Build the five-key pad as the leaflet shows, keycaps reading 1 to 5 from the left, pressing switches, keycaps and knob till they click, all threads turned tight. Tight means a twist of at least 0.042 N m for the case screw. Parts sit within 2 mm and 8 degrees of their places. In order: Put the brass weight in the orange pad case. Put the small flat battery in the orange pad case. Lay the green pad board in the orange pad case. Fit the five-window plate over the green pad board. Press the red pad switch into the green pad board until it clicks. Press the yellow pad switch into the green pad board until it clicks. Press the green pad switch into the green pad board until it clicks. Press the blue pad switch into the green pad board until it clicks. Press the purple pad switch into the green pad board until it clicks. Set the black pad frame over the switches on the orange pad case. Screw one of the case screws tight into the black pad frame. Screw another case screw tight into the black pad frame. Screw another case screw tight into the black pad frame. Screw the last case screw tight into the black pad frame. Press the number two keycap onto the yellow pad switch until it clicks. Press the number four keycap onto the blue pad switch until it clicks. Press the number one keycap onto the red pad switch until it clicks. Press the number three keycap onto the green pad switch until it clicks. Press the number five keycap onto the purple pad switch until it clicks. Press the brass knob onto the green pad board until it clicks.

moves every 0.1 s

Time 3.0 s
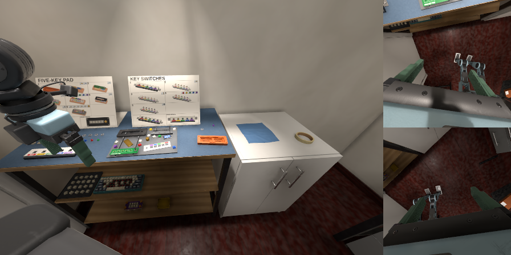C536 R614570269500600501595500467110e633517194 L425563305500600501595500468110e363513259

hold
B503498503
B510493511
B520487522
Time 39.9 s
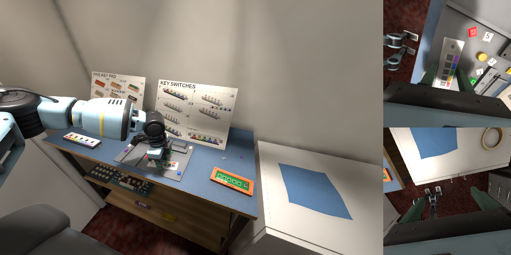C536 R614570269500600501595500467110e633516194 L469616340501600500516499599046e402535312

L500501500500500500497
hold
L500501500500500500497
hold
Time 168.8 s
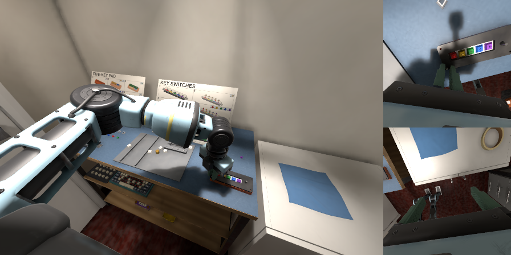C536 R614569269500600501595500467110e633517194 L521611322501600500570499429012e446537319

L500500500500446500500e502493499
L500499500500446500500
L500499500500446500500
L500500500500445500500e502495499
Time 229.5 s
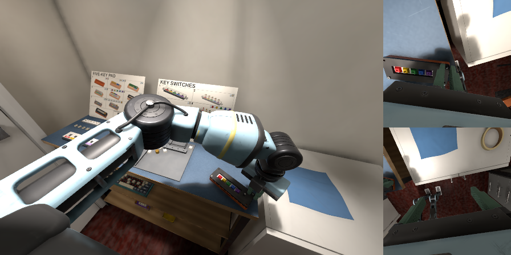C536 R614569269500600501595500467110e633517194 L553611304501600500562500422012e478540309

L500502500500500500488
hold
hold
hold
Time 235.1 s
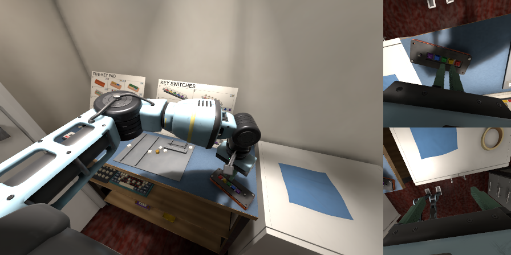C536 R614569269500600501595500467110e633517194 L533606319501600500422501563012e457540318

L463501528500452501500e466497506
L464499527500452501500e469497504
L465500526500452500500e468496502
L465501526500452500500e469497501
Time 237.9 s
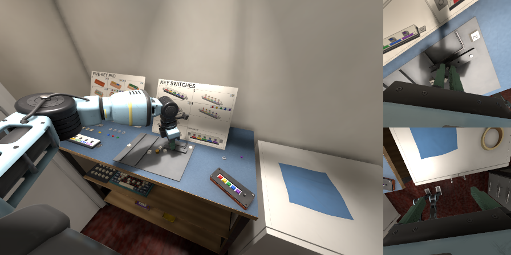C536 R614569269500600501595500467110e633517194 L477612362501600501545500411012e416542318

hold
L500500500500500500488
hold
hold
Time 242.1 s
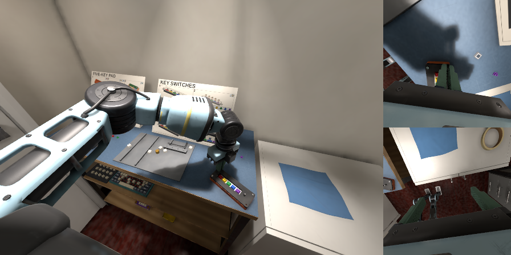C536 R614569269500600501595500467110e633517194 L529611330501600500589499545005e456536318

L500501500500554500500e499505501
L500501500500554500500
L500501500500554500500
L500500500500554500500e500505501
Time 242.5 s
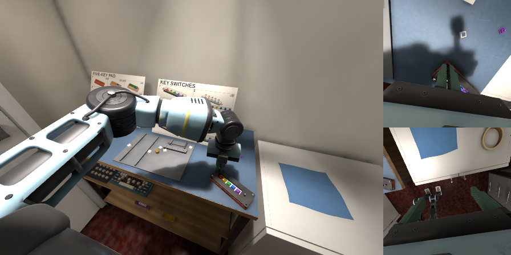C536 R614569269500600501595500467110e633517194 L529611330501600500594499465005e455538318

L500500500500554500500
L500500500500554500500e498502500
L500500500500554500500
L500500500501553500500
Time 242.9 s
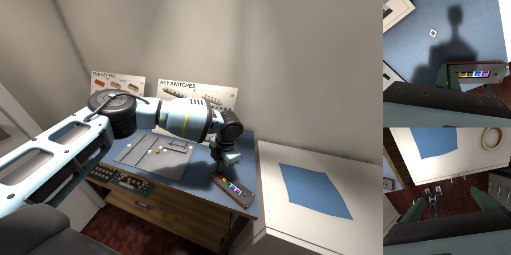C536 R614569269500600501595500467110e633517194 L529611330501600500538499408005e455540318

L500500500501554500500e500504501
L500500500500553500500
L500500500500553500500e499502500
L500500500500554500500
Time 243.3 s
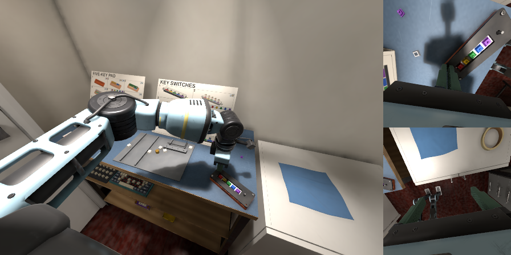C536 R614569269500600501595500467110e633517194 L529611330501600500459501409005e454542318

L500500501500553500500e500502500
L499500500500553500500
L500500500501554500500
L500500501501553500500e500501500
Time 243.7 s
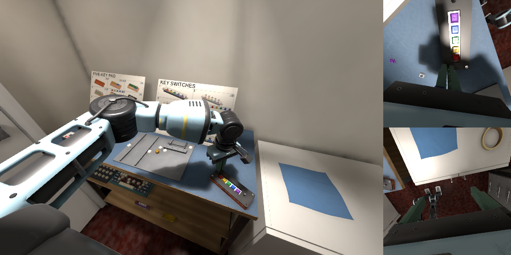C536 R614569269500600501595500467110e633517194 L529611330501600500405501468005e454543319

L500500501500553500500
L500500501500554500500e500501500
L500500500500554500500
L500500500501554500500
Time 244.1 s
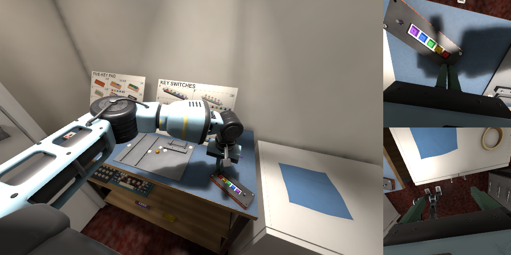C536 R614569269500600501595500467110e633517194 L529611330501600500412501547005e454544319

L500500500500554500500e499501500
L500500500500554500500
L500500500500550500500
L500500500500531500500
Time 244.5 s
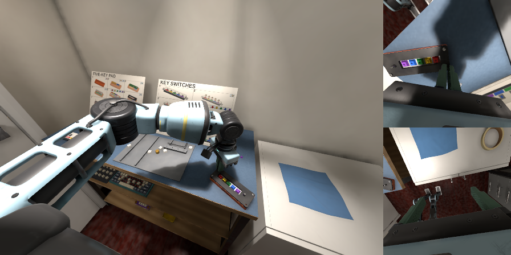C536 R614569269500600501595500467110e633517194 L529611330501600500467500594005e454545319

L500500500500511500500
Le500496500
hold
hold
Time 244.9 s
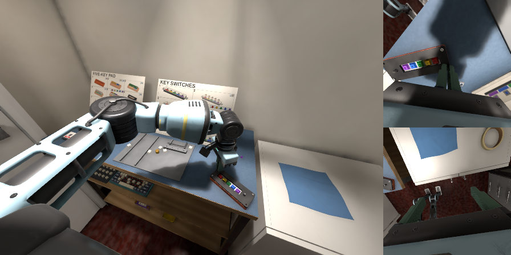C536 R614569269500600501595500467110e633517194 L529611330501600500472500596005e454544319

L500500500500500500510
L500500500500500500507
hold
hold
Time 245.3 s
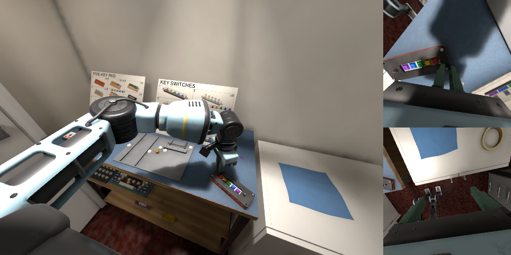C536 R614569269500600501595500467110e633517194 L529611330501600500472500596012e454544319

L500500500500496500500
L500500500500477500500
L500500500500457500500
L500500500500447500500e501498500
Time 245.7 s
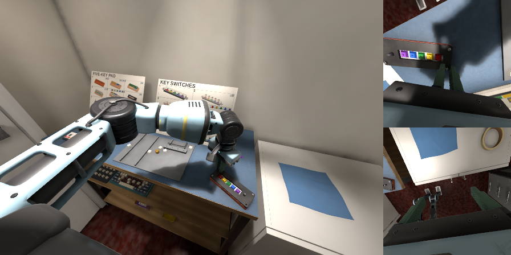C536 R614569269500600501595500467110e633517194 L529611330501600500433501574012e454545319

L500500500500445500500
L501499500500445500500e500495499
L500500500500446500500
L500500500500446500500
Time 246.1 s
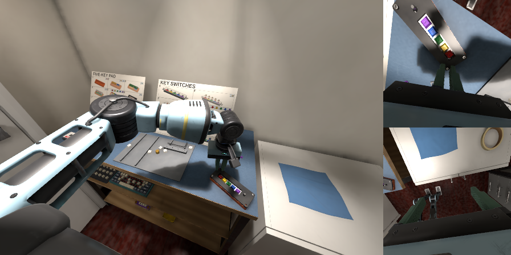C536 R614569269500600501595500467110e633517194 L529611330501600500400501500012e454544319

L499501500500446500500e500497500
L500500500500447500500
L500499500500446500500
L500500500500446500500e501497500
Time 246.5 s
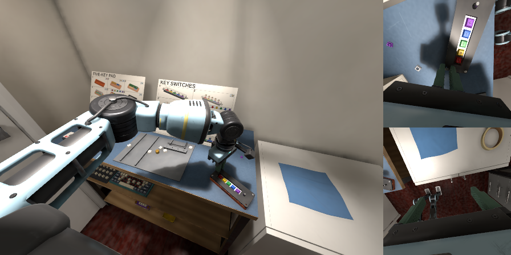C536 R614569269500600501595500467110e633517194 L529611330501600500432501427012e454543319

L500500500500446500500
L500500500500445500500e500494499
L500499500500445500500
L500500500500446500500
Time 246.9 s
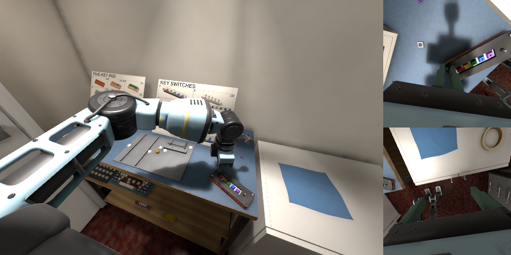C536 R614569269500600501595500467110e633517194 L529611330501600500508500400012e455541318

L500501500499447500500e501498500
L500500500500446499500
L500499500500445500500e500494499
L500499500500446500500
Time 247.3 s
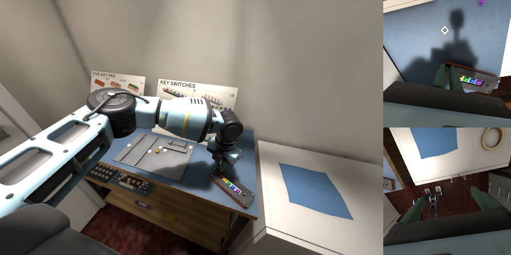C536 R614569269500600501595500467110e633517194 L529610330501600500579499439012e455540318

L500500500500446500500e501494499
L500502499500446500500
L501499500500446500500
L500500500500446500500e501495499
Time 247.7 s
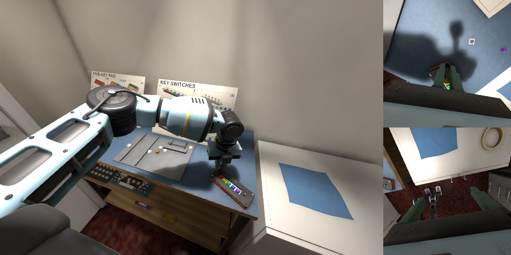C536 R614569269500600501595500467110e633517194 L529611330501600500599499517012e455538318

L499500500500446500500
L500500500500446500500e502495499
L500500500500445499500
L500500500500446499500e501493499
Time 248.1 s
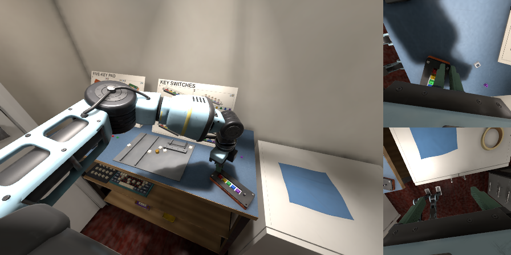C536 R614569269500600501595500467110e633516194 L529610330501600500554499584012e456535317

L499500500500449500500
L500500500500469500500
L500499500500489500500
L500500500
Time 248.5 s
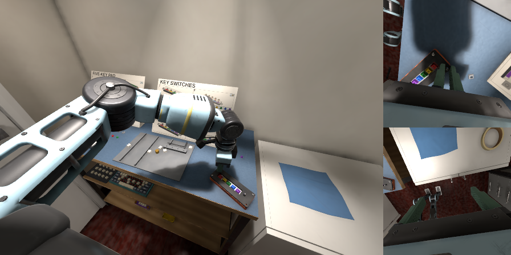C536 R614568269500600501595500467110e633516194 L529610330501600500519499598012e456533317

hold
L500500500500500500488
L500500500
hold
hold
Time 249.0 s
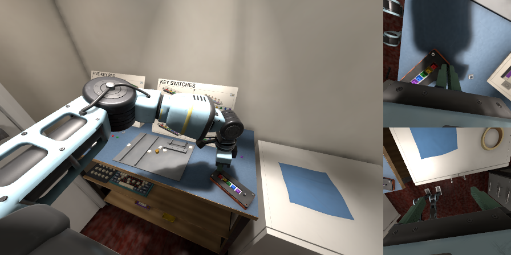C536 R614569269500600501595500467110e633516194 L529610330501600500519499598005e456533317

L500500500500504500500
L500500500500524500500e500501500
L500500500500544500500
L500500500500552500500
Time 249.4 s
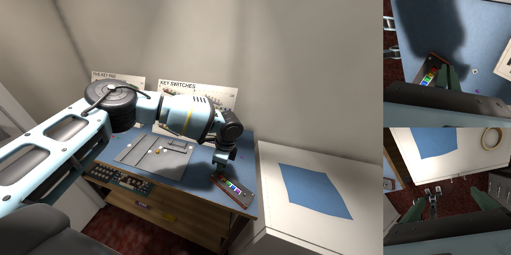C536 R614569269500600501595500467110e633517194 L529611330501600501551499586005e456535317

L500501500499554500500e497505501
L500500500500554500500
L500500500500555500500
L500500500500555500500e499505501
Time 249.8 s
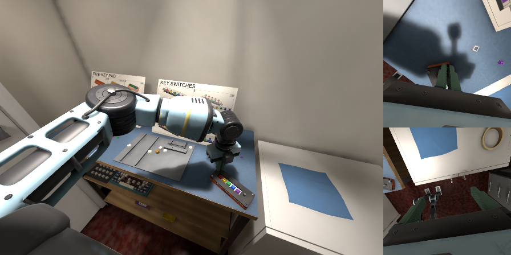C536 R614569269500600501595500467110e633517194 L529611330501600500598499520005e455538318

L500500500500554500500
L500500499500554500500
L500500500500554500500e500502500
L500500500501555500500
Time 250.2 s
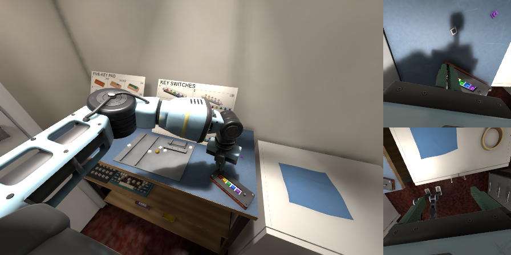C536 R614569269500600501595500467110e633517194 L529611330501600500581499441005e455539318

L500500500501554500500
L500500500500555500500e501505501
L500500500500554500500
L500500500501554500500e499501500
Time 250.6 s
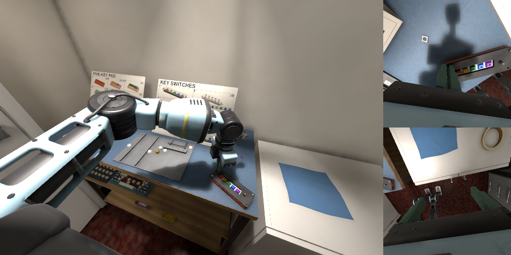C536 R614569269500600501595500467110e633517194 L529611330501600500511500401005e454541318

L500500500501554500500
L500500500500554500500
L499500500500554501500e499502500
L499500500501554500500
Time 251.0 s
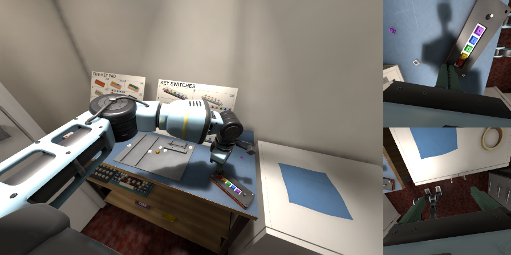C536 R614570269500600501595500467110e633517194 L529611330501600500434501425005e454543319

L500500500501554500500
L500500501500555500500e499501500
L500500501500554500500
L500500501501554500500
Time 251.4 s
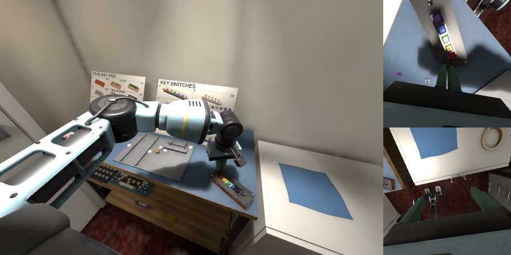C536 R614569269500600501595500467110e633517194 L529611330501600500400501498005e454544319

L500500500501554500500e499500500
L500500500500554500500
L500500500500555500500
L500500500500555500500e500501500
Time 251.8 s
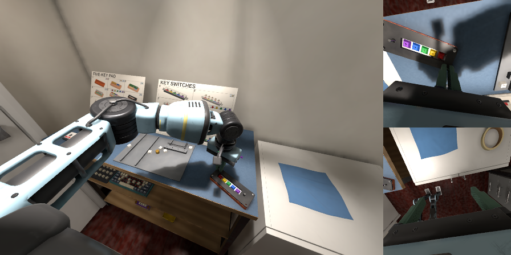C536 R614569269500600501595500467110e633517194 L529611330501600500430501572005e454545319

L500500500501551500500
L501500500501531500500
L501500500500510500500
hold
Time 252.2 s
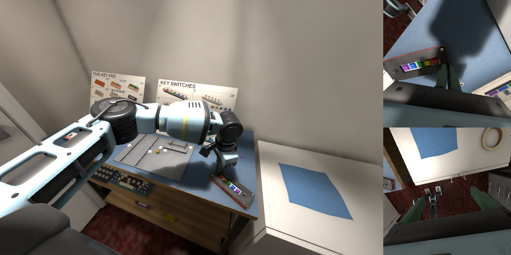C536 R614569269500600501595500467110e633517194 L529611330501600500472500596005e454545319

hold
L501500500500500500510
L501500500500500500507
hold
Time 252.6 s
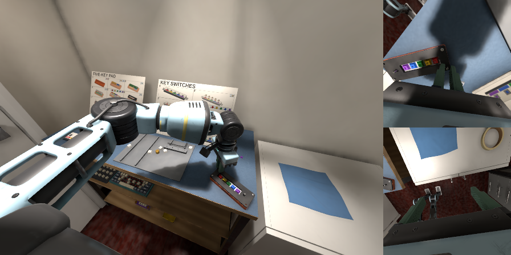C536 R614569269500600501595500467110e633517194 L529611330501600500472500596012e454545319

hold
L499500500500496500500
L499500500500477500500
L500500500500457500500e500497500
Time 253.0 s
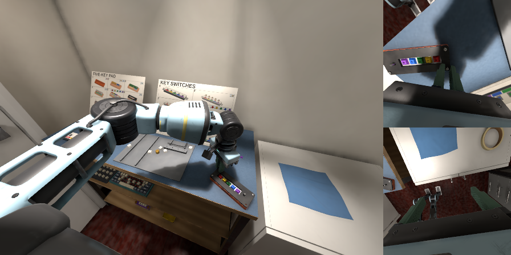C536 R614569269500600501595500467110e633517194 L529611330501600500450500587012e454545319

L500500500500448500500
L500500500500446500500
L500500500499445499500e500497500
L500500500500445499500
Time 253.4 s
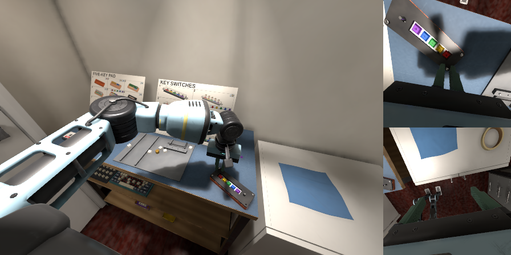C536 R614569269500600501595500467110e633517194 L529611330502600500402502521012e454544319

L499500500500446500500
L500501499499446500500e501498500
L500500500499446500500
L500499500500446500500e502497500
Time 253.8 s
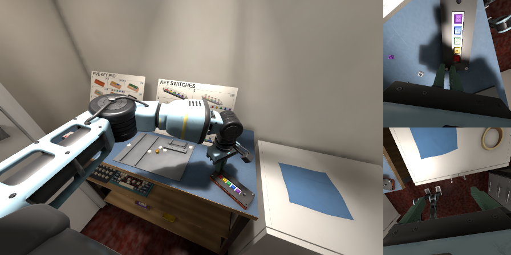C536 R614569269500600501595500467110e633517194 L529611330501600500418501443012e454543319

L500500500500445500500
L500500500500446500500e501495499
L500500500499446500500
L500500500500445500500
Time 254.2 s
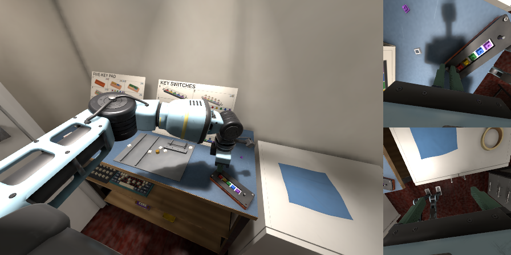C536 R614570269500600501595500467110e633517194 L529611330501600500486500401012e454542319

L500502500500446500500e502497500
L500500500500446500500
L500499500499446500500e500494499
L500499500499445500500
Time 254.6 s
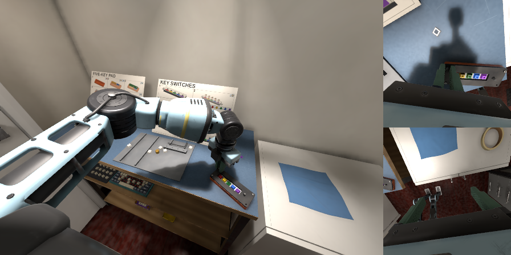C536 R614569269500600501595500467110e633517194 L529611330501600500564499423012e455540318

L500500500500446500500
L500501500500446500500e501497500
L500500500500446500500
L500500499500445500500e501495499
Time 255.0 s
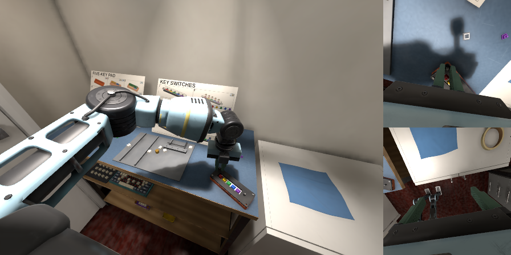C536 R614569269500600501595500467110e633517194 L529610330501600500600499495012e455538318

L500499500500445500500
L500500500500446500500e502495499
L499501500500446500500
L500499500500446499500e501493499
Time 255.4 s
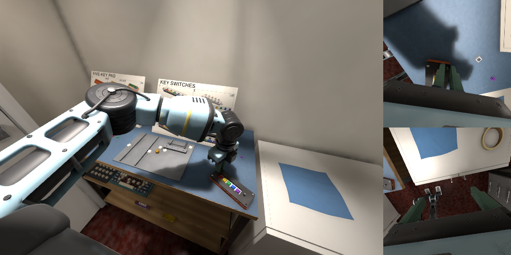C536 R614569269500600501595500467110e633517194 L529611330501600500571499570012e456536318

L500500500500446499500
L500500500500449500500e502492498
L500501500499468500500
L500500501500489500500
